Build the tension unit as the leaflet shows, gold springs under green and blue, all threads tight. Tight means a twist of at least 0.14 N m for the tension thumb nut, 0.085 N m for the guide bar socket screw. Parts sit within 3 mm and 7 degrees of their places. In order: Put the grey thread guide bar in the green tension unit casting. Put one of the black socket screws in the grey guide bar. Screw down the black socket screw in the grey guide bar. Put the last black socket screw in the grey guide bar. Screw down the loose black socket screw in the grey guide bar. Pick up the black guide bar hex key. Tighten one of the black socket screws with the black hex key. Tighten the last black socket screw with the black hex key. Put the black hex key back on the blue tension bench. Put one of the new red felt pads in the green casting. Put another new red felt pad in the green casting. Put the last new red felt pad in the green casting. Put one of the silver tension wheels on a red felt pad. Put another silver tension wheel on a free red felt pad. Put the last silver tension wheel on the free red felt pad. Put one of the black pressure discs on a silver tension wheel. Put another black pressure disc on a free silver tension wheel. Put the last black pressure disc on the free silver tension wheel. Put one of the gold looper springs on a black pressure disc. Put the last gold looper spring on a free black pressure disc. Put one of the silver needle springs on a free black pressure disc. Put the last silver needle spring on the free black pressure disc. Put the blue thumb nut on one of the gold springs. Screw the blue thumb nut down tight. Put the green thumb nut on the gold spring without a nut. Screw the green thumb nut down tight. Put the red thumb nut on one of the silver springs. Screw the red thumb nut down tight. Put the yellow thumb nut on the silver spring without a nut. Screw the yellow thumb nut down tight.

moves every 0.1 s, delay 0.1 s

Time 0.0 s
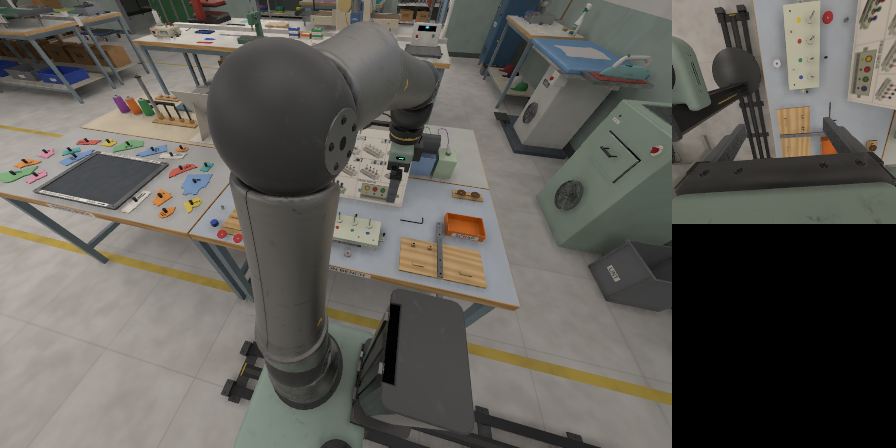C550 R535599366500600500526500597110e489520290

hold
R503504500500505500500
R509510501500512500500
R517517502500516500500
R523524503500517500493
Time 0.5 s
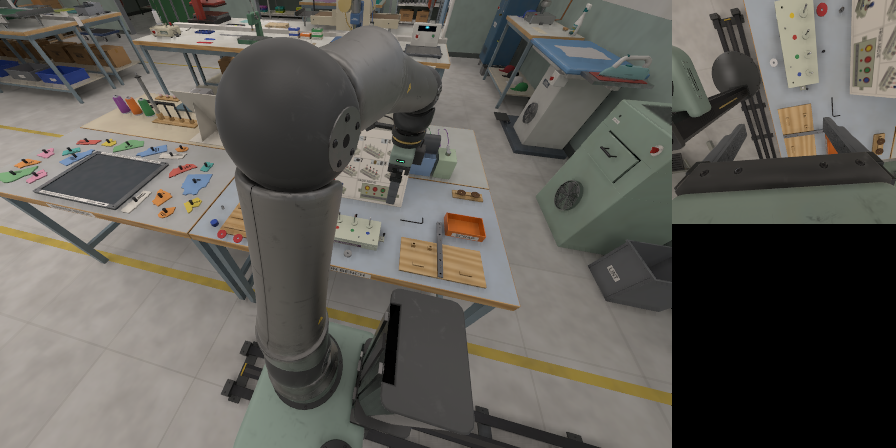C550 R538602366500600500537500593110e489521292

R526529503500518500500
R528530503500518500493
R528530503500517500500
R528530504500517500493
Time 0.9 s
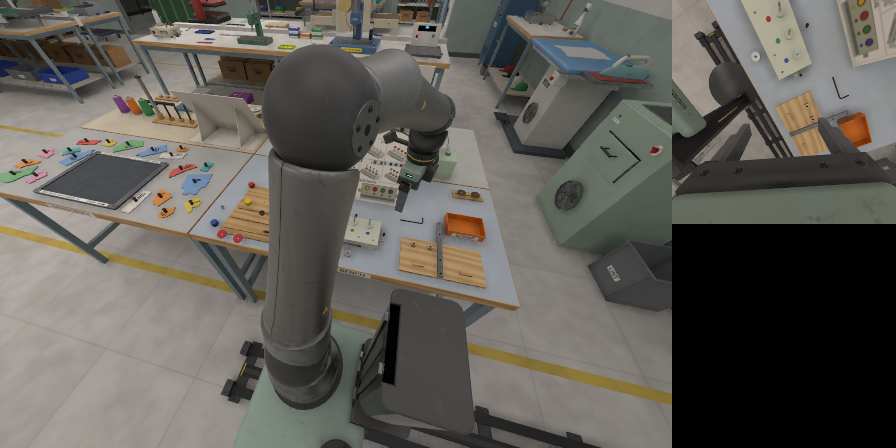C550 R549614367500600500560501580096e495523301

R528530504500518499500
R528530503501518499493
R528530503501517500500
R528530503500517500493
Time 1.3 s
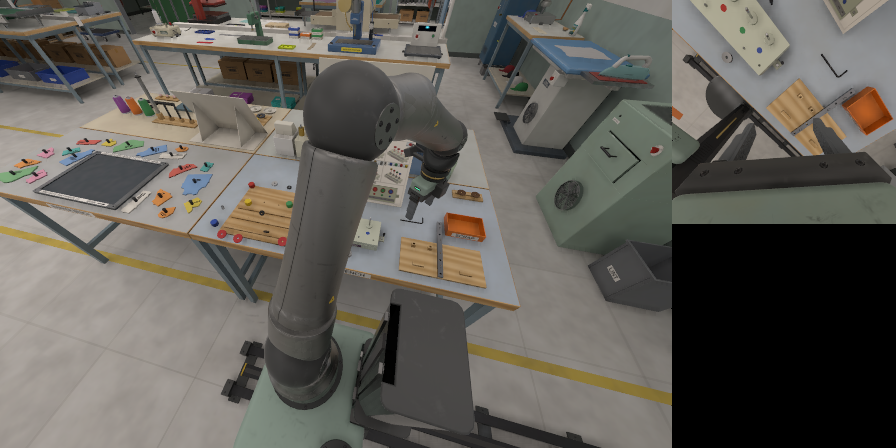C550 R562628368500600500580500561082e502529311

R528530503500517499500
R527530503500518499493
R527530504501518500500
R528530504501517500493
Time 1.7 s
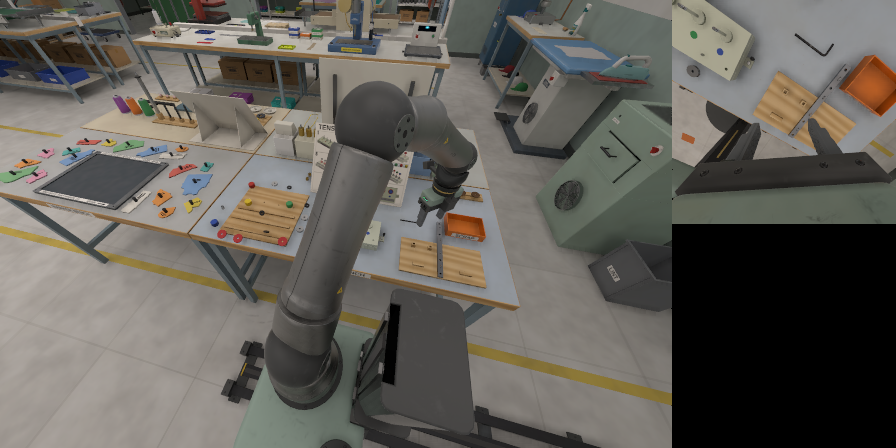C550 R574641370500600500593500537068e510536321

R528530503500517500500
R527531503500517500493
R526531503500518499500
R525531503500518499493
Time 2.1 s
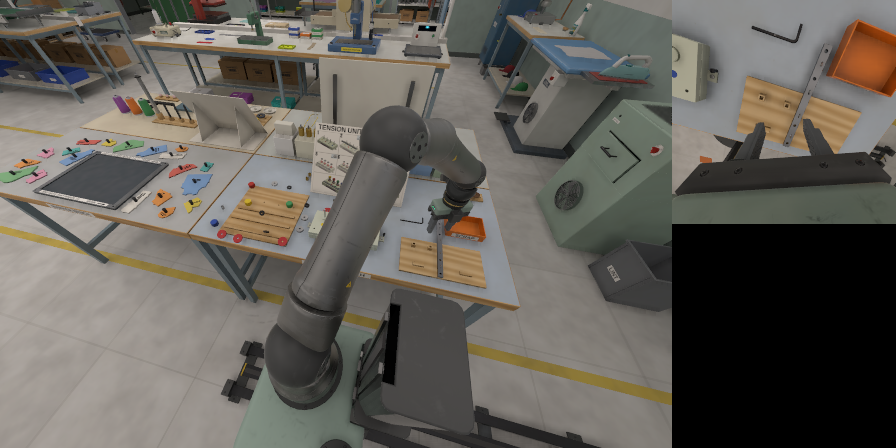C550 R585653371499600500599501515054e519547330

R523530503501517500500
R520528502501517500493
R513522501500516500500
R506517501500514500492
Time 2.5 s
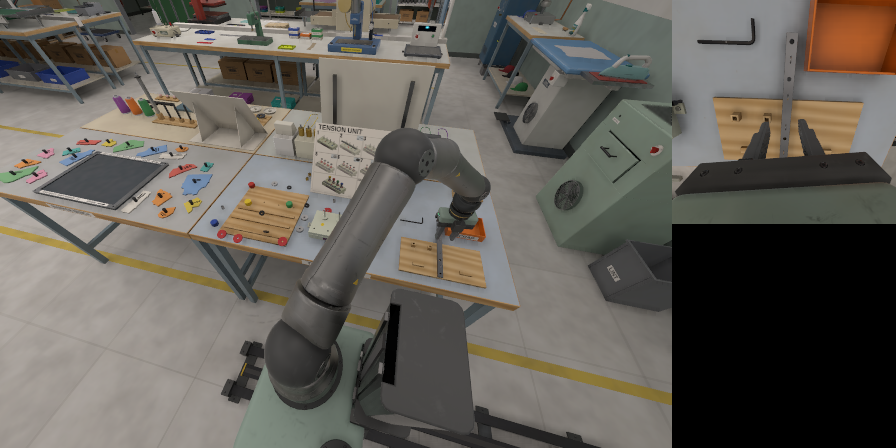C550 R595667372500600500599500484040e527559336

R502510500500510499500
hold
hold
R501500500
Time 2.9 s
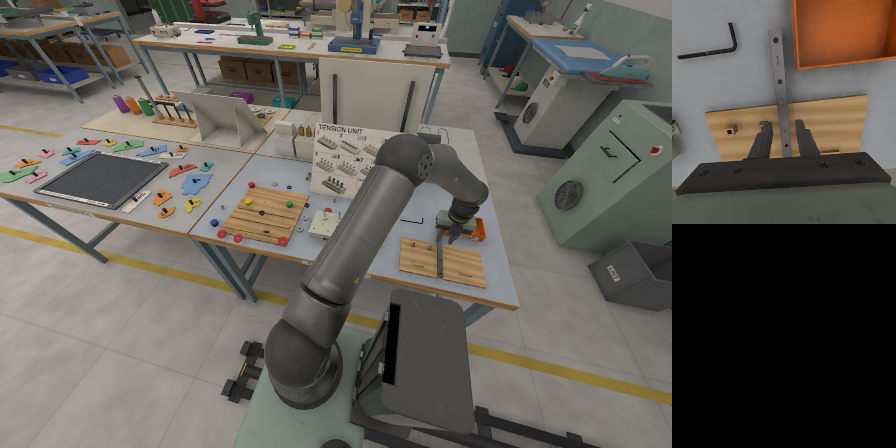C550 R596671372500600500596500473032e528562339

R500500500500500500495
R500507500
R499519500
R499525500
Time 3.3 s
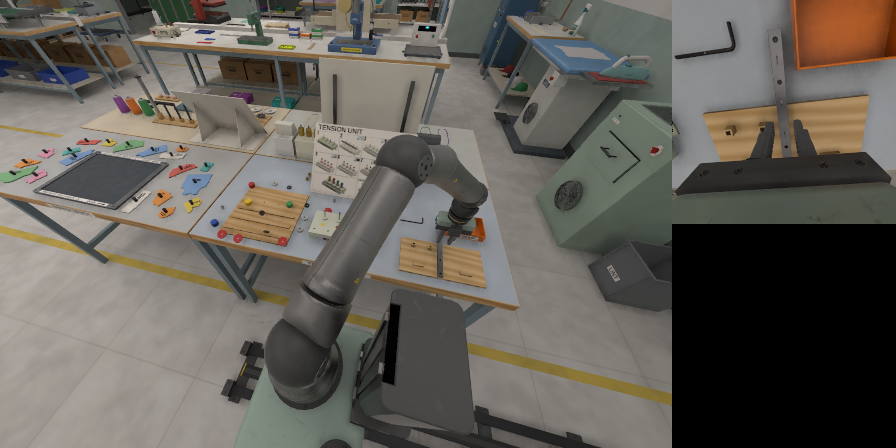C550 R596673372500600500596500473027e529563339

R499523500
R500515500
hold
hold
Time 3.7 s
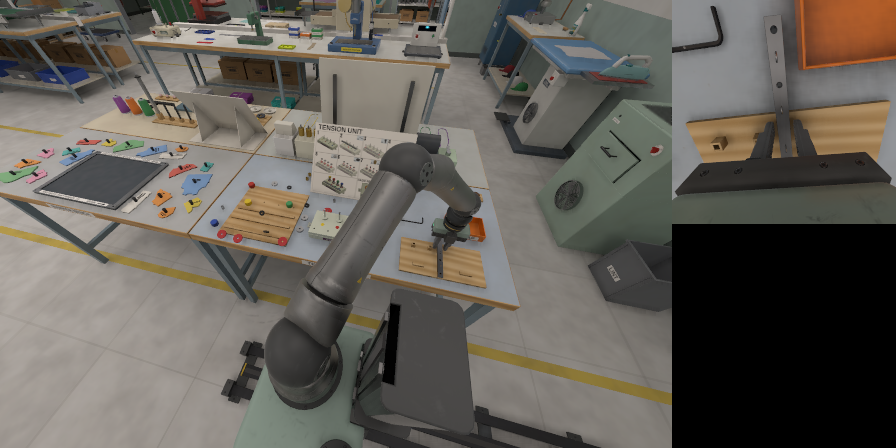C550 R596682372500600500596500473027e531568341

R500500500501499500493
hold
R500500500500500500500
hold
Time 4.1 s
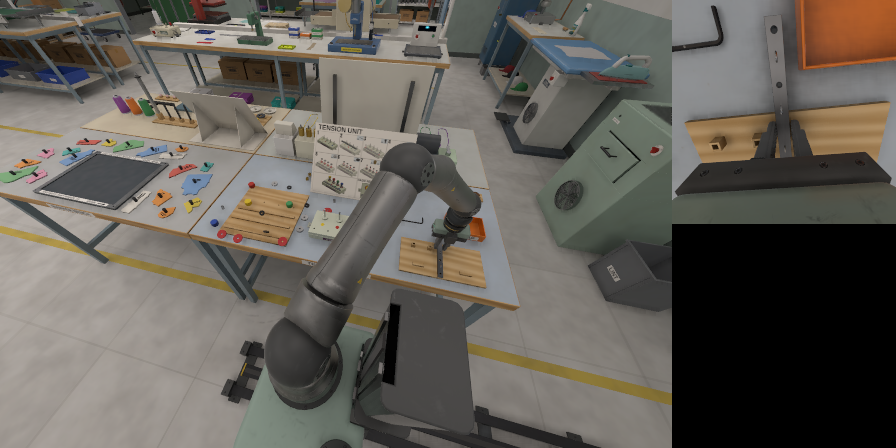C550 R596682372500600501596500474020e531568340

hold
R500500500500500500493
hold
hold
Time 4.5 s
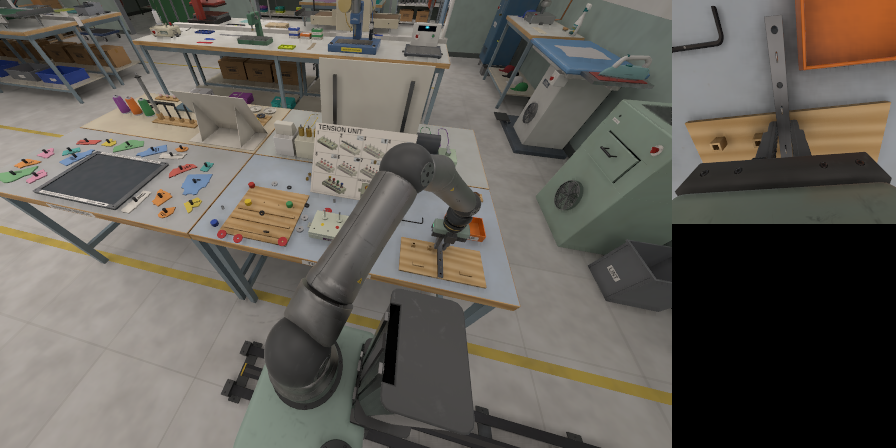C550 R596682372500600500596500473018e531568341

hold
R500488500500500500493
R499476500500501500500
R496473500500506500500
R490478501500512501500
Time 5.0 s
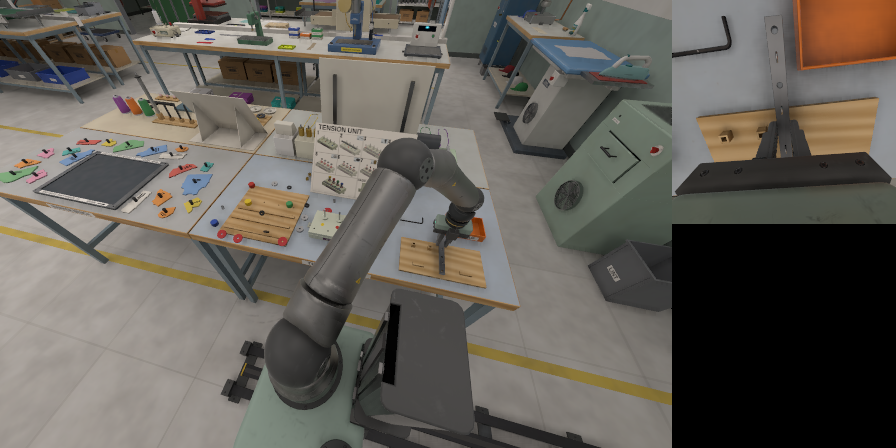C550 R596677372500600501596500473017e530565340

R478482503500516500500
R468486504499517500500
R461491505499517500500
R460494505500518500500
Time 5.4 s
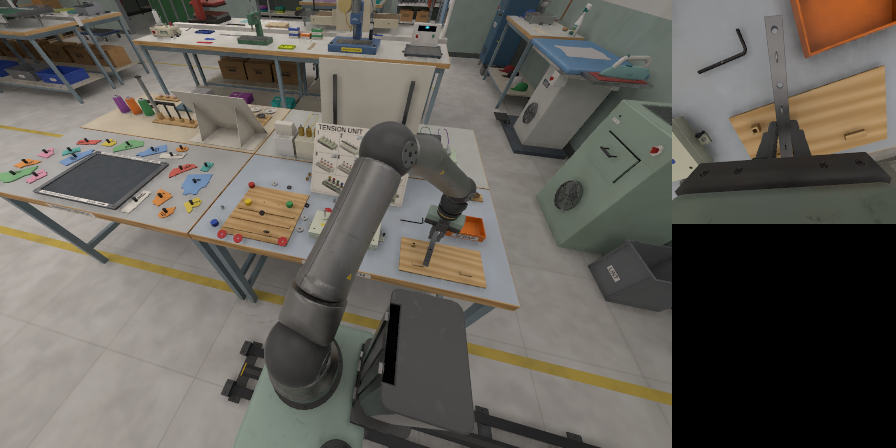C550 R585668374500600500586500449017e521558340

R459496504500518500500
R459497505500517501500
R459498505500517501500
R458499505500517500500
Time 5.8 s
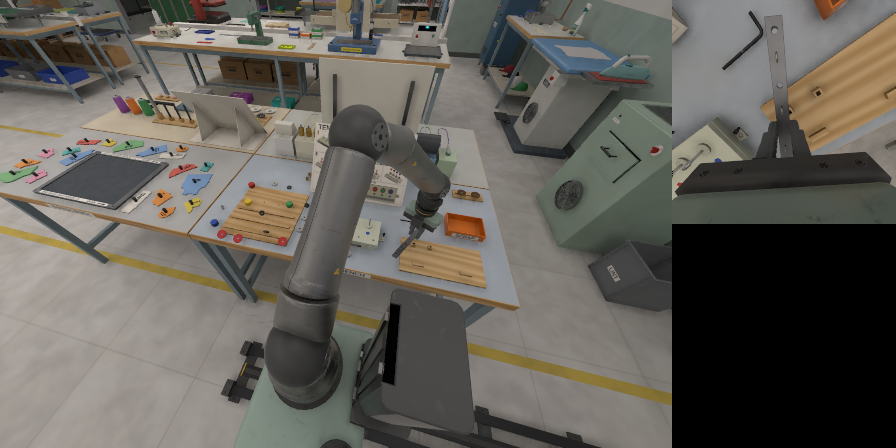C550 R567666376500600501569500428017e507551341

R458500505500518500500
R459500505500518500500
R460499505499517500500
R458499505499517501500
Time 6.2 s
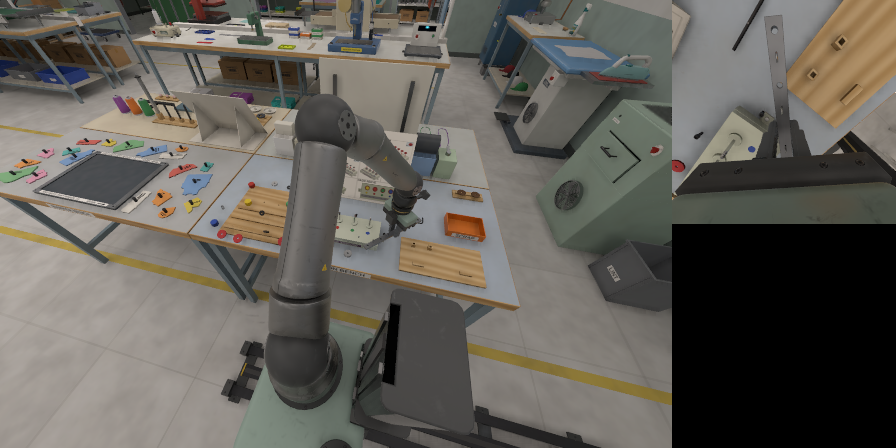C550 R548666378501600500547500412017e494547341

R458500505500517501500
R459500505500518500500
R459500505500518500500
R459501505500517500500
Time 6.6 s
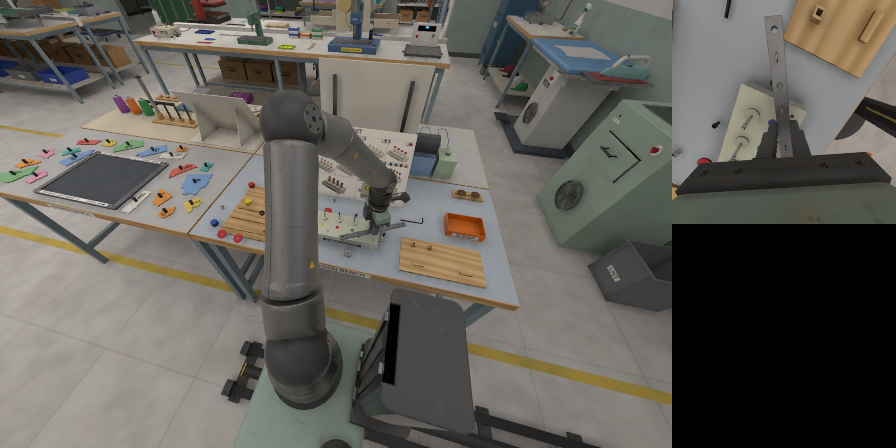C550 R532666380500600500525500403017e480545340

R459502505500517500500
R460504505500517500500
R464506504500518500500
R471508503500517500500
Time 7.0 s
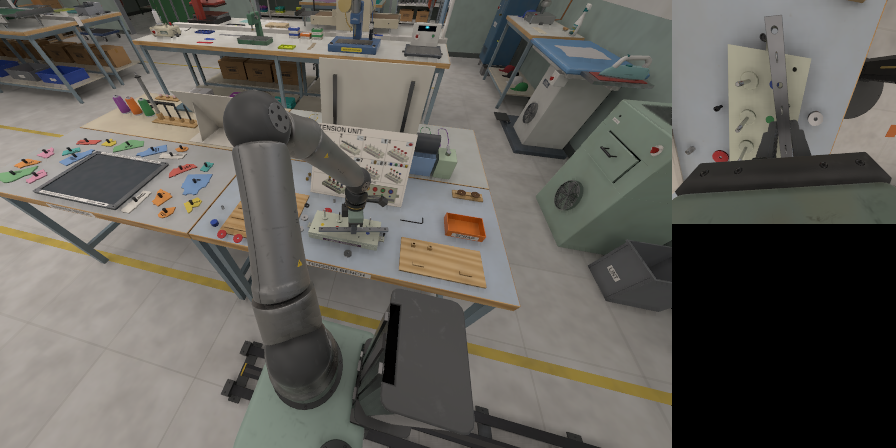C550 R513668383501600500495500400017e467545339

R482510502500514501500
R491511501500511501500
R497507501500506500500
hold
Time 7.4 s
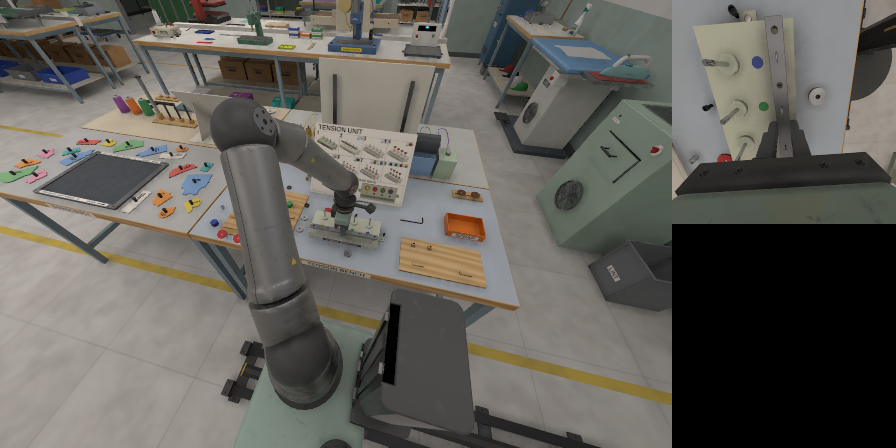C550 R505672384500600500476500403017e461548340

hold
R500499500500500500500
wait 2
R500501500
R500502501
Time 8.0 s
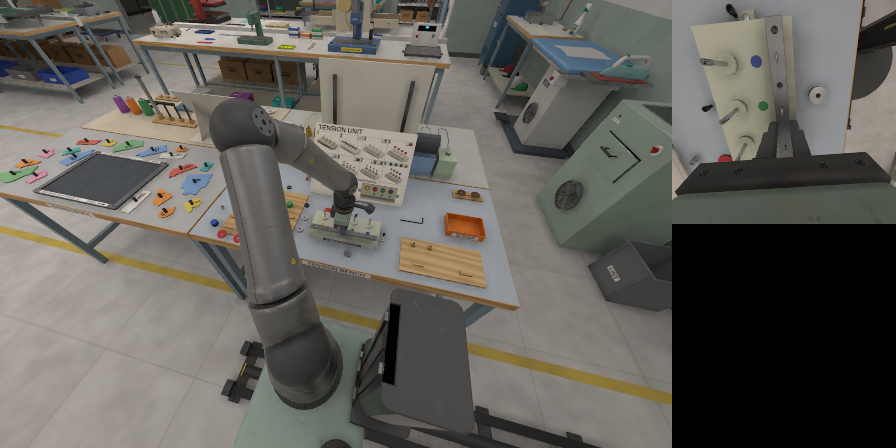C550 R505672384500600500475500403017e460548340

R500503501
R500504500
R500505500
R500505500500501500514
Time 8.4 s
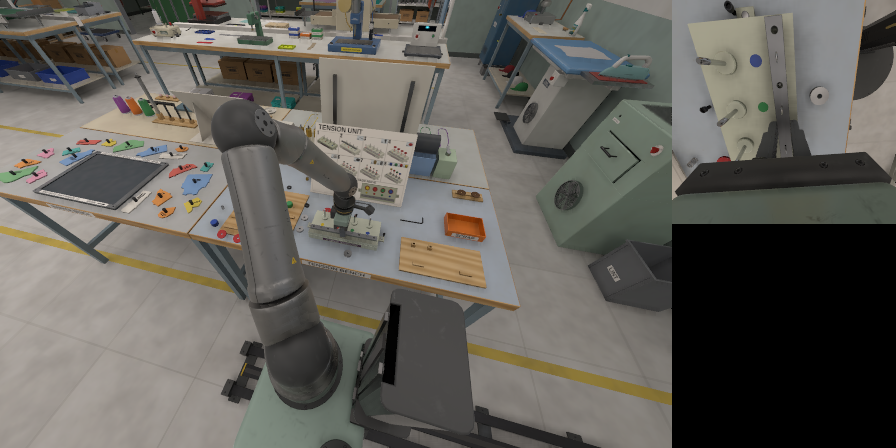C550 R505674384500600500475500403017e460549341

R500503500500501500508
hold
hold
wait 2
R500489501500499500500
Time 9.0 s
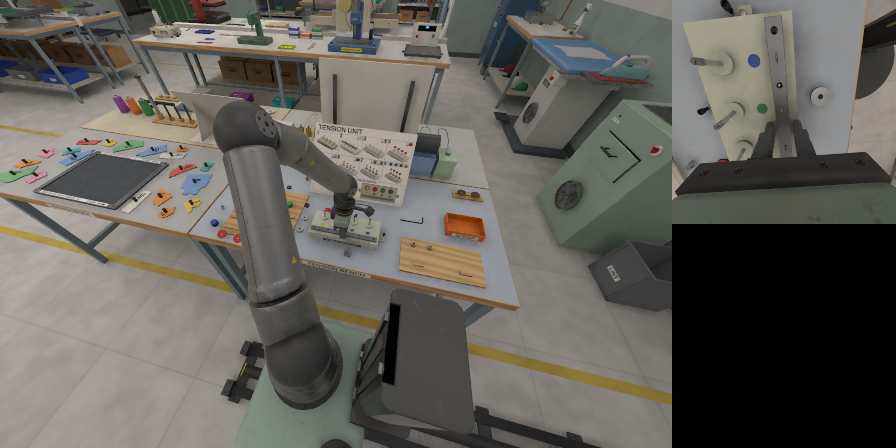C550 R505675384500600500474500403025e460550342

R499479506500498500503
R498477520500498500500
R500482535500497500495
R511489543500495500500
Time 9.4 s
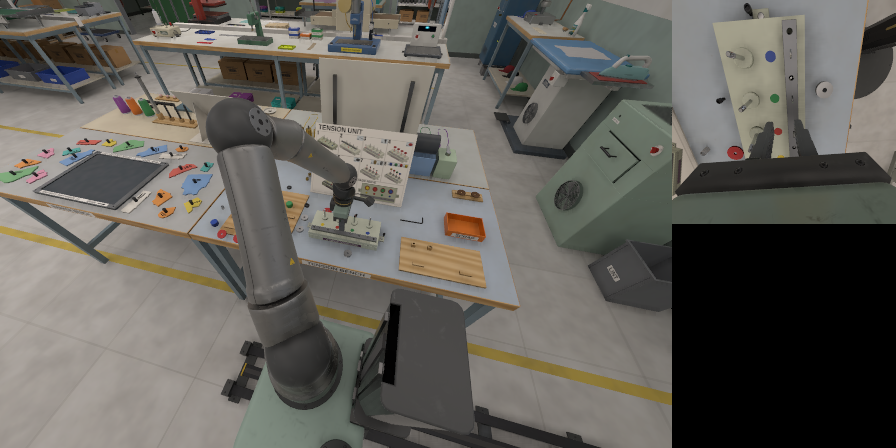C550 R505668388500600500477500403028e459548340

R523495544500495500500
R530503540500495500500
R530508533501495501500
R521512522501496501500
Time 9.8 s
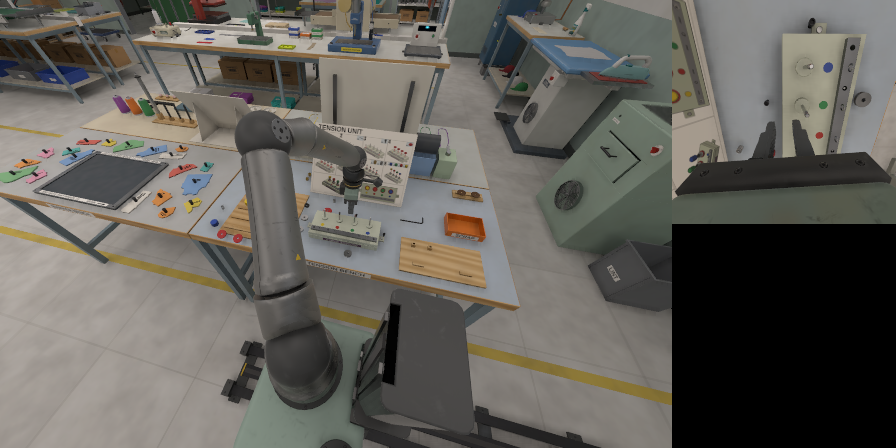C550 R515666408500600499485499401023e465557349

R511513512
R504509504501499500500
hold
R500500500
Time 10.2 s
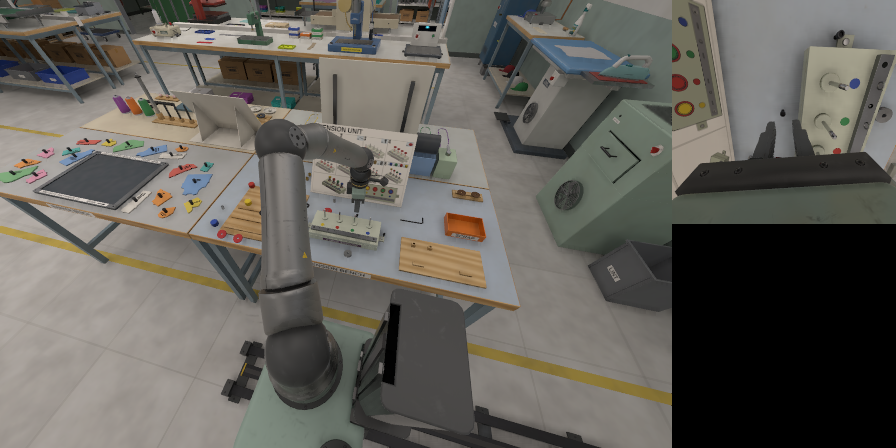C550 R520670413500600500488500401023e471563354

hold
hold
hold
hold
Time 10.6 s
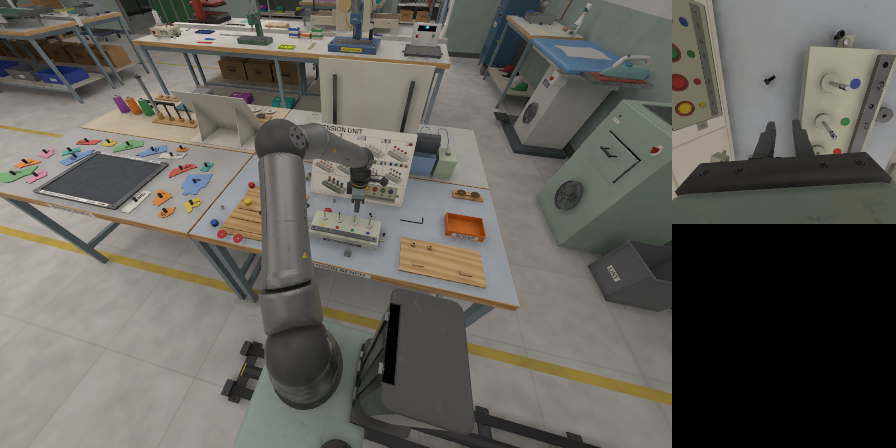C550 R520670413500600500488500401023e471563354

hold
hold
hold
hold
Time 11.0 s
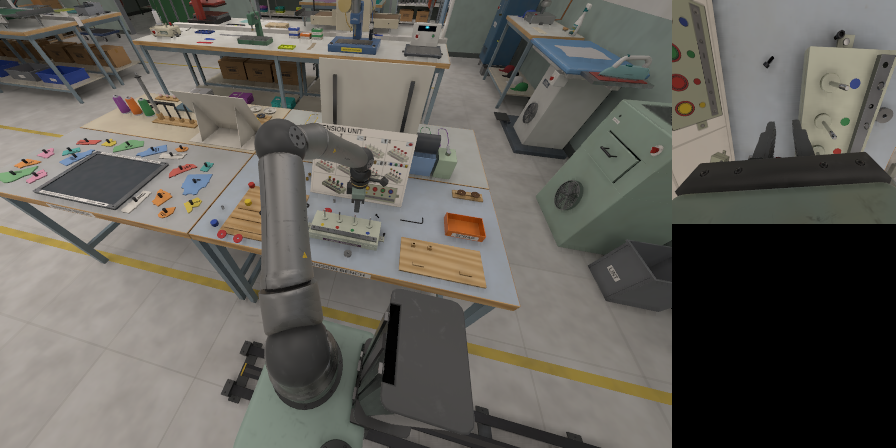C550 R520670413500600500488500401023e471563354

hold
R503500500498507498500
R507501501496514497500
R510503502496516497500
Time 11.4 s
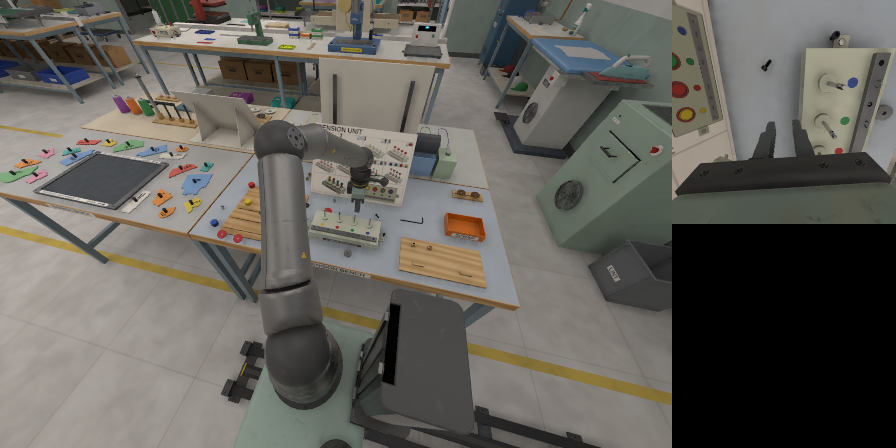C550 R520670413501600499483499401023e470564355

R514504502496516496500
R517504504497516496500
R519505505497516496500
R521506504497517496500
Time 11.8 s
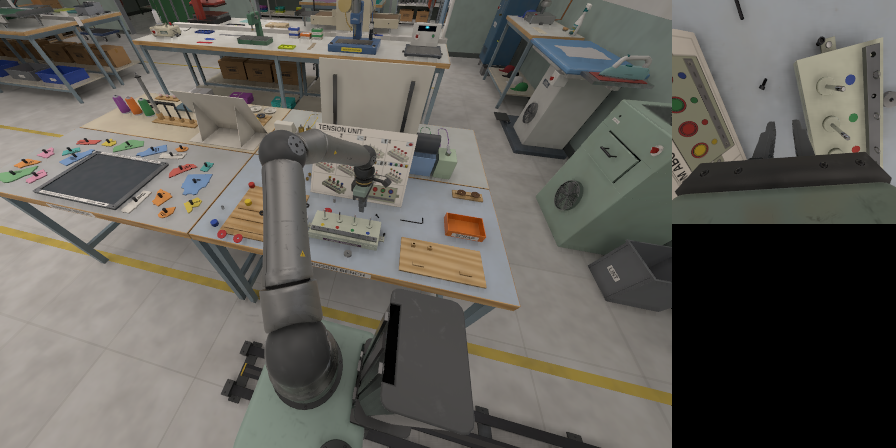C550 R526671414505600493460495409023e470571359

R521506504497517495500
R520506504497516495500
R517507503498516495500
R515507502498516494500
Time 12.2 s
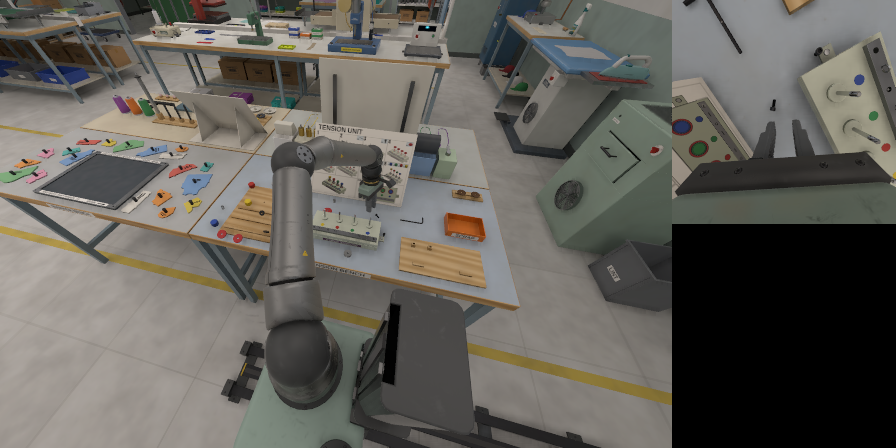C550 R536674416510598485435495424023e473580363

R512507501498515494500
R509509500498514495500
R506512499499512496500
R504515498499507497500
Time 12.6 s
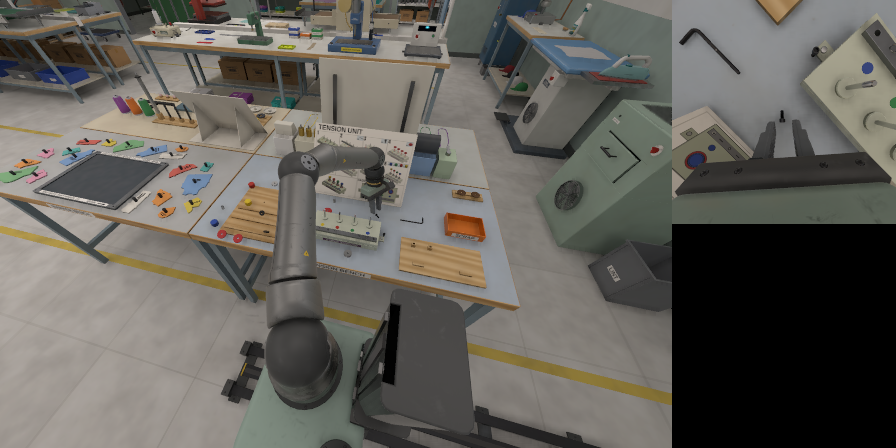C550 R541678416513597479419499441023e475588366

R502515497
R501510498
hold
hold
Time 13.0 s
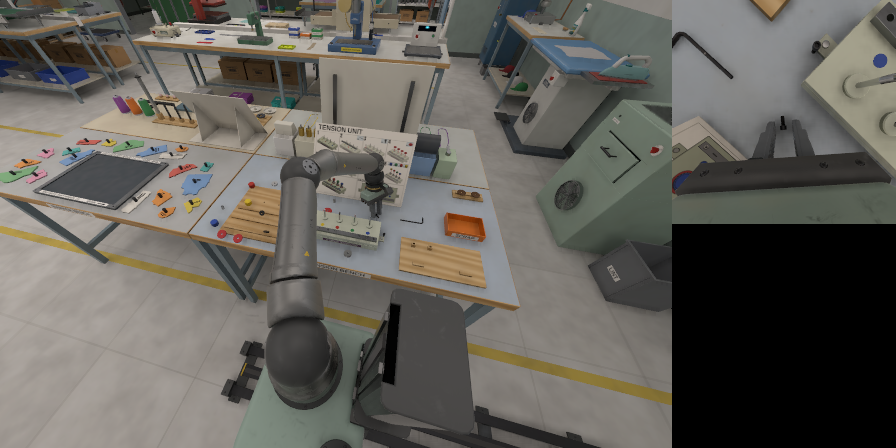C550 R542683415515596478417500444023e476593367

R500499500501500500493
hold
R500500500500500500493
hold
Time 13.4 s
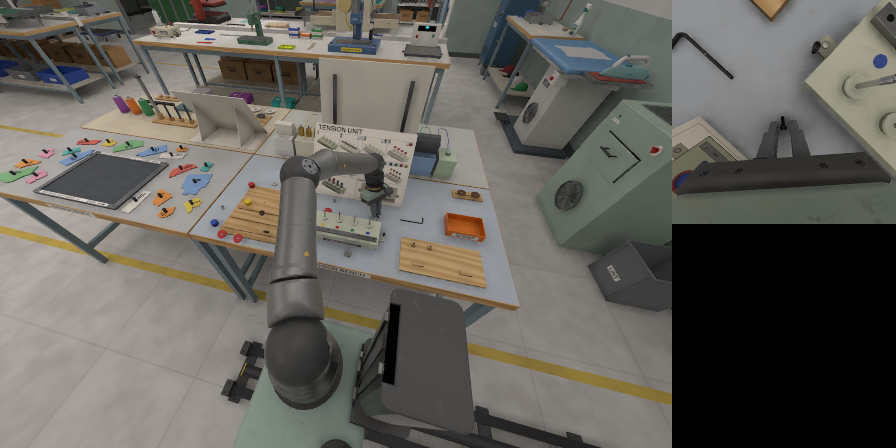C550 R542683415514597479417500444012e476592367

hold
R500500500500500500495
hold
hold
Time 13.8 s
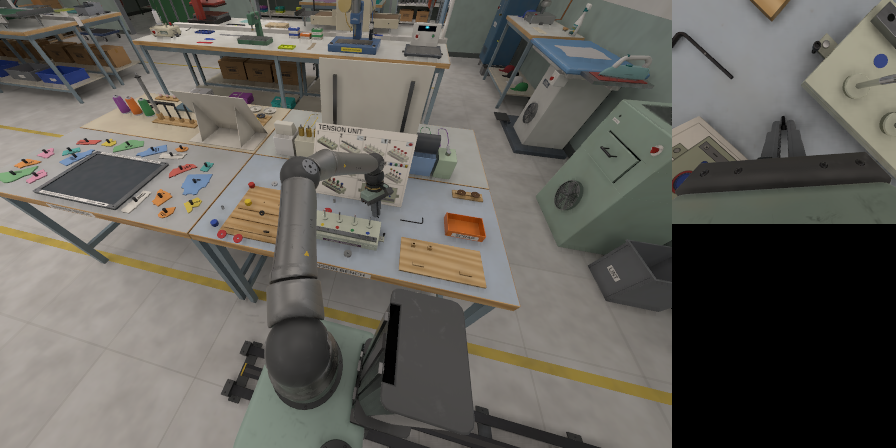C550 R542683415515597479417500444009e476592367

hold
R500490500499498500497
R500482500498495500500
R499480499496490501497e495493497
R497483498494486501500
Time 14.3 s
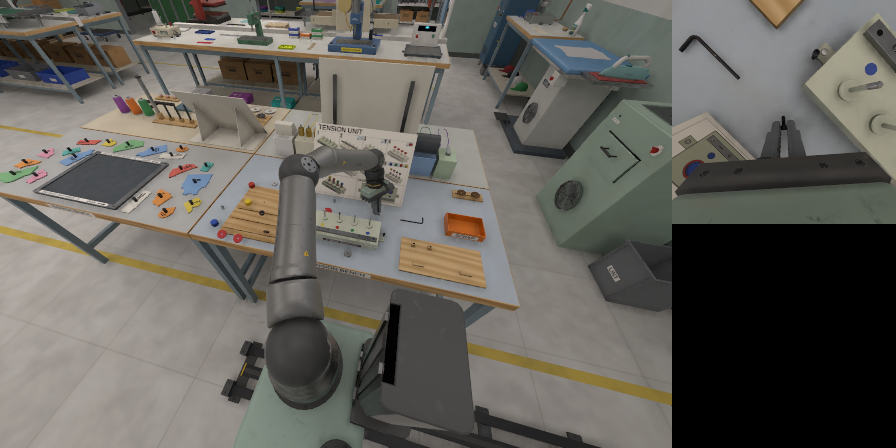C550 R542678415516596477420499440009e475590366

R495485498493484501500
R494485497493483501500
R492487496493483502497
R489488495493484502500
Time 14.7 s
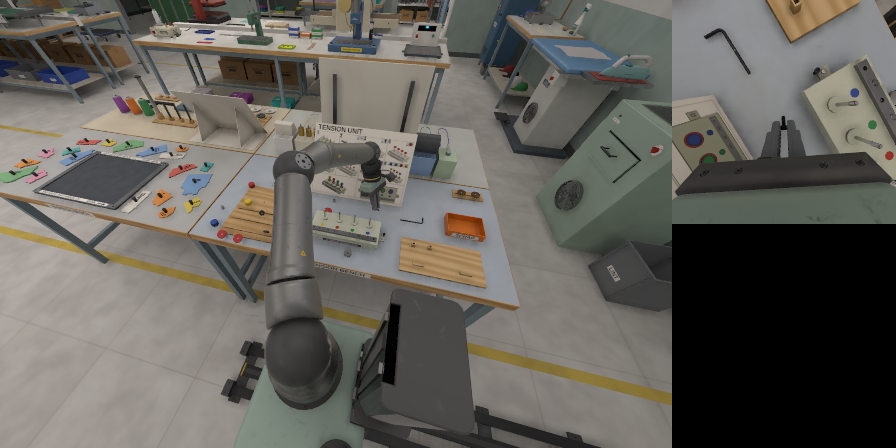C550 R540671414520594472438490422009e472587365

R488488495492484502500
R487489495492484502500
R486491495492484503500
R485492494492484503500
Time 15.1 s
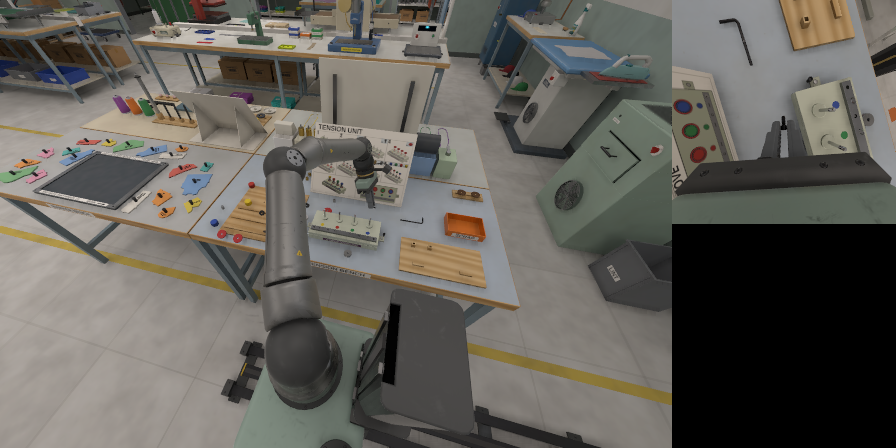C550 R534666412524591467459479411009e468584364

R485493494491484503500
R485493495491485503500
R485493495491485503500
R484494494491485504500
